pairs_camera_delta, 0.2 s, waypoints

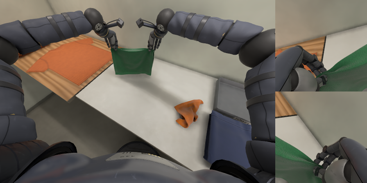R 82 -270 585, -9 53 84, 3 -84 53, 1, tips 20 43 123, 25 60 126, 4 57 125, -13 53 121, -28 55 109. L -142 -276 591, 9 53 84, -3 85 -53, 2, tips 16 -45 121, 20 -62 126, 4 -61 126, -13 -55 121, -28 -57 109. Base. Head 6 54. Camera 563, 0 -58 -81

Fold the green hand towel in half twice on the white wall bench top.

R: position x=+0 y=+0 z=+0 rotation rx=+0.0 ry=-0.1 rz=+0.0 grip=-1 thumb thumb_x=+0 thumb_y=+30 thumb_z=-16 index index_x=-5 index_y=-20 index_z=-8 middle middle_x=+1 middle_y=-10 middle_z=-5 ring ring_x=+0 ring_y=+0 ring_z=+0 little little_x=+0 little_y=-1 little_z=+0 | L: position x=+0 y=+0 z=+0 grip=-2 thumb thumb_x=+3 thumb_y=-26 thumb_z=-14 index index_x=+0 index_y=+21 index_z=-8 middle middle_x=+0 middle_y=+11 middle_z=-4 ring ring_x=+0 ring_y=+0 ring_z=+0 little little_x=+0 little_y=+0 little_z=+0 | base forward=+0 left=+0 turn_left=+0.0
